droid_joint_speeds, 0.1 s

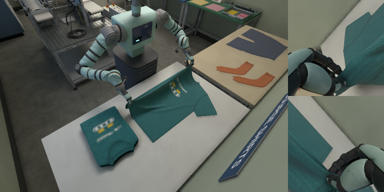R joints -9 55 1 130 55 -75 54, 380 -358 143, 12 0 -99, 99 0 12, 1, tips 15 36 102, 18 49 105, 4 49 104. L joints 2 53 -16 137 47 -89 73, 379 276 143, 11 0 -99, -99 0 -11, 0, tips 16 -36 103, 20 -49 105, 3 -47 104. Torso joints 316. Base. Camera 884 -634 928, -48 39 -78, 63 78 0

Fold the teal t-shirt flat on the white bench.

[-0.42, -0.25, 0.03, 0.07, -0.51, 0.49, -0.27, 1.00, 0.000, 0.000, 0.000, 0.000, 0.000, 0.000, 0.000, 0.000, 0.000, -0.45, -0.08, -0.06, 0.07, -0.67, 0.49, -0.13, 1.00, 0.000, 0.000, 0.000, 0.000, 0.000, 0.000, 0.000, 0.000, 0.000, 0.000, 0.000, 0.000, 0.00]
